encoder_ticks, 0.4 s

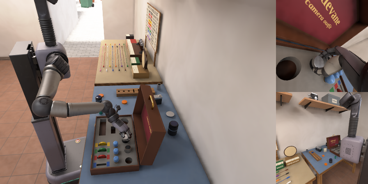R joints 120 114 40 115 21 64 -95, 354 -512 60, 9 -15 -98, 51 -84 18, 33, tips 12 15 104, 20 62 105, 5 61 105, -9 36 47. Torso joints 833. Base. Camera 153 -1141 803, 32 77 -56, 93 -36 4
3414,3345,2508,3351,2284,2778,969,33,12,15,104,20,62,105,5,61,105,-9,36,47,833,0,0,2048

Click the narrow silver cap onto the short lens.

3416,3307,2537,3288,2454,2770,878,19,14,33,101,19,53,103,5,52,103,-9,36,46,833,0,0,2048
